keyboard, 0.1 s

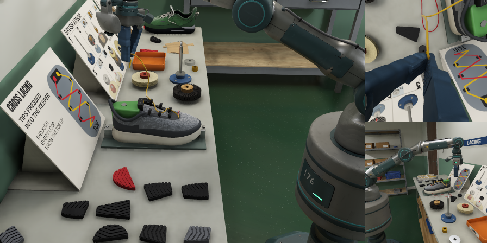R -168 458 1081, -6 99 -13, -55 -14 -82, 0. Base. Camera 1502, 1 54 84, 100 -2 0

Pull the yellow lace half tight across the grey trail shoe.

> a4 s15 i2 q9 j2 x1
